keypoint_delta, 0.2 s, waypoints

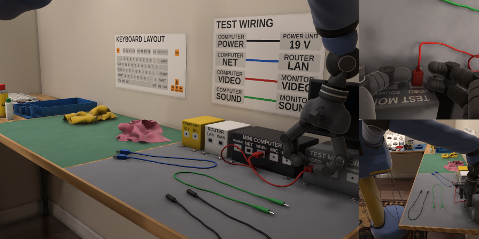R 313 295 867, -19 97 11, -69 -22 69, 27, tips 0 -25 159, 15 23 160, -15 24 160. Base. Camera 345, 0 20 98, 100 -1 0

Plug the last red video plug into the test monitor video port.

R476480509501499500501502487t500500500i500500500m500499500 B500500500
